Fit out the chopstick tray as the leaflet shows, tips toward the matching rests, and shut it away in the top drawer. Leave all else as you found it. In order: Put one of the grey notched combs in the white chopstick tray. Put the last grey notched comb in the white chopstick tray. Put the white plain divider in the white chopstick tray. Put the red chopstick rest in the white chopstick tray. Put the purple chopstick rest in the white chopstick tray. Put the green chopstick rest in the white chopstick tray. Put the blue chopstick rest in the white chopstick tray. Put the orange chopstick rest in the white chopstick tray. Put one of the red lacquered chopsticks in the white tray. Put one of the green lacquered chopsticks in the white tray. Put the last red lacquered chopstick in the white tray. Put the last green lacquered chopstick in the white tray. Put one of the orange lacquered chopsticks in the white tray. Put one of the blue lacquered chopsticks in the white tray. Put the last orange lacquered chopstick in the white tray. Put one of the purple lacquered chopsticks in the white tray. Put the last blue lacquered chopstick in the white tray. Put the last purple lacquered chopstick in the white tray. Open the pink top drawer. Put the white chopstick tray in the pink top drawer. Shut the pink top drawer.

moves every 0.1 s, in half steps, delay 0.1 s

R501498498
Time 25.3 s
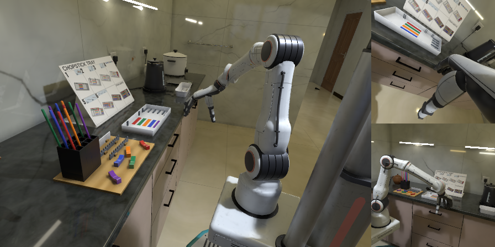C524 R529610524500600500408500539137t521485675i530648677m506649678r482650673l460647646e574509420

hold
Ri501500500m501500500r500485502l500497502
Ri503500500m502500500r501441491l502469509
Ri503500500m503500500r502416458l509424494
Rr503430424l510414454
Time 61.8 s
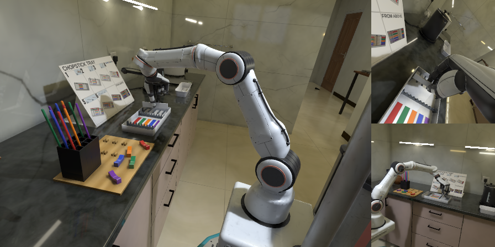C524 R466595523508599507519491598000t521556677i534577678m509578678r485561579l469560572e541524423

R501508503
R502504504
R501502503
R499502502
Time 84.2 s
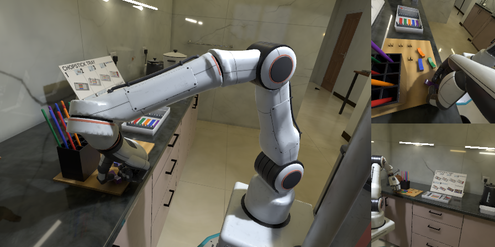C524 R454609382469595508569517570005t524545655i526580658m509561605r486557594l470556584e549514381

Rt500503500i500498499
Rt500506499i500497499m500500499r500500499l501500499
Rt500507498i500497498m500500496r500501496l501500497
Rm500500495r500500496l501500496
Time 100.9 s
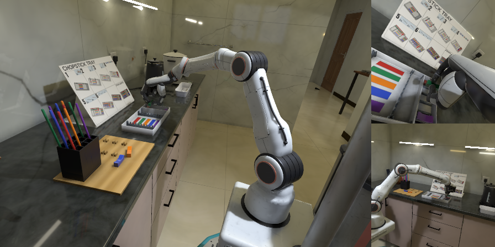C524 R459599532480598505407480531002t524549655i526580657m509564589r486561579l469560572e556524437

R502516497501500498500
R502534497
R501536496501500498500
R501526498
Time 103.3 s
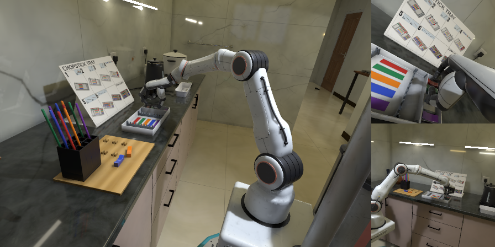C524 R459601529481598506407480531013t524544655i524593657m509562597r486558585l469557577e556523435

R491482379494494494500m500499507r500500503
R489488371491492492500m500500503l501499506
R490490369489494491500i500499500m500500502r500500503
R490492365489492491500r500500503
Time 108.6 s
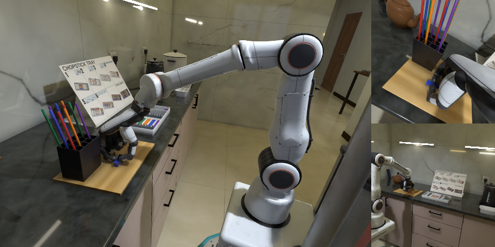C524 R449608403507597478402511516000t524549655i526580657m509561595r486558585l469557577e572508394

R509448542502500501500t501508496i501492496m500501497r500501497l500501497
R515456572503500499500
R519462591504500498500m500501497r499502498l500501498
R519470599504502498500m500502498r499502498l500501499
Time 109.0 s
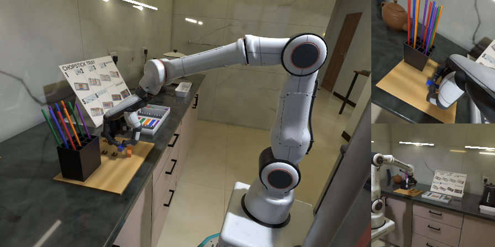C524 R451597414507598479402510516001t525549655i526580657m510562591r486559581l469558573e575507394

R519478603507502497500
R520484604507502497500
R521490602507502497500
R520496604508502495500
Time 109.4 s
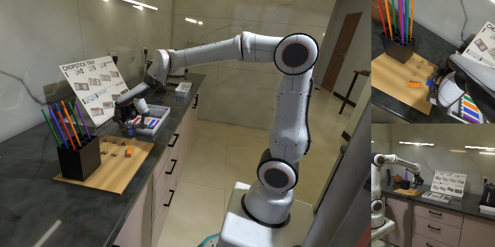C524 R455593437507598483402511518002t525549655i526580657m510564589r485560580l469559573e573508397

R519498603509502497500
R520498604509502497500
R521498602508502498500
R521500602508502498500
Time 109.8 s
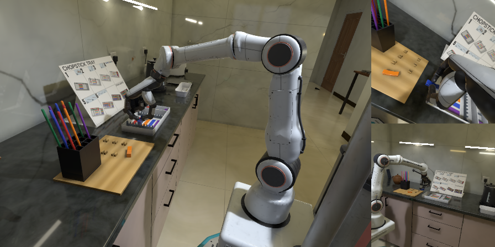C524 R459593460509599488403512520002t525549655i526580657m510564589r485560580l469559573e568509403

R520500604509502497500
R519498603509502497500
R520498604508502498500
R521500602508502498500
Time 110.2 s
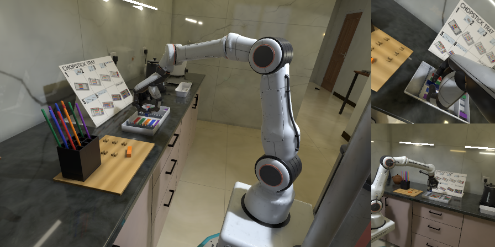C524 R464593483511599493403512522002t525549655i526580657m510564589r485560580l469559573e563512412

R521500600508502498500
R521500600508502498500
R519502599508502498500
R518508593508502498500
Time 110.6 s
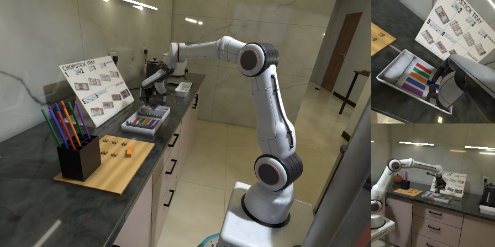C524 R468593506512599497404513523002t525549655i526580657m510564589r485560580l469559573e558516423

R517514583
R516520575506502499500
R512520563
R510518550504502501500
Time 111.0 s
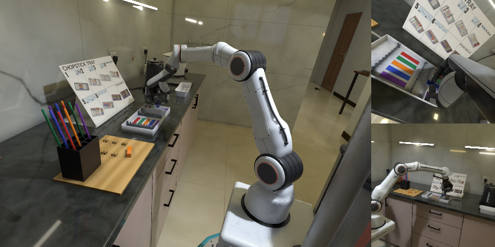C524 R471597524514599500404513525002t525549655i526580657m510564589r485560580l469559573e554523434

R509510527
R503502507
hold
hold
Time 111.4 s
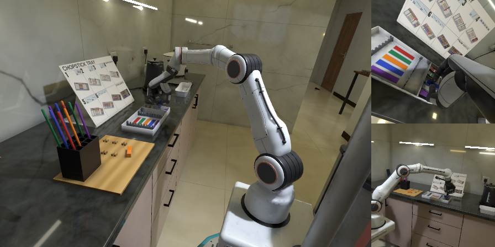C524 R472599530513599501404513526002t525549655i526580657m510564589r485560580l469559573e553527439

hold
hold
R499496497
R501496496
hold
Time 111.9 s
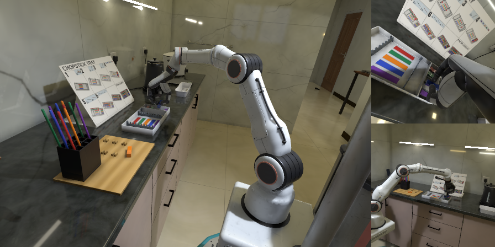C524 R472599529513599502404513526002t525549655i526580657m510564589r485560580l469559573e553526438

hold
hold
R501514498507498497500
R502530497510496495500
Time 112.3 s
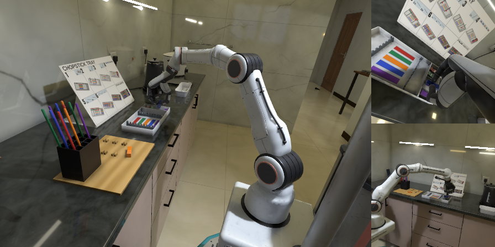C524 R472599529514599502404513526002t525549655i526580657m510564589r485560580l469559573e553526438

R503534495508496495500
R504526498
R502520497
R501518496
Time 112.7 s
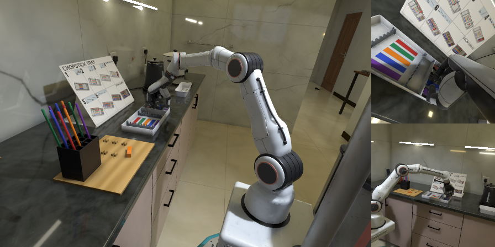C524 R473606529516598507404514524002t524549655i526580657m510564589r485560580l469559573e553525437

hold
hold
R501498496
hold
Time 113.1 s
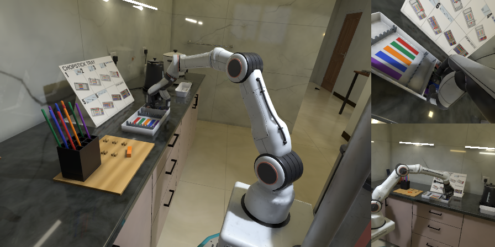C524 R472608529516598507404514524002t524549655i526580657m510564589r485560580l469559573e553525437

hold
R501498498t501506497i501494497
Rt500502499i500498499
Rt500499500i500501500
